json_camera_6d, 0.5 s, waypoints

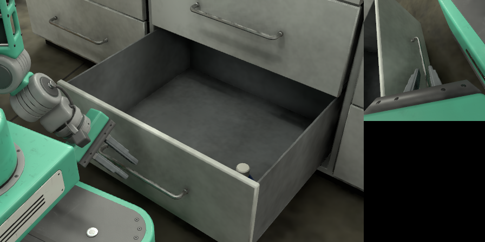R -122 100 1115, 60 56 58, -54 81 -22, 27. Camera 994, 0 -78 -63
{"arm": {"position": [-0.122, 0.100, 1.115], "rotation": [0.591, 0.181, -0.786, -0.541, 0.811, -0.221], "gripper": 0.027}}

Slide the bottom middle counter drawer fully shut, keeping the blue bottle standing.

{"arm": {"position": [-0.104, 0.119, 1.133], "rotation": [0.591, 0.181, -0.786, -0.541, 0.811, -0.220], "gripper": 0.027}}
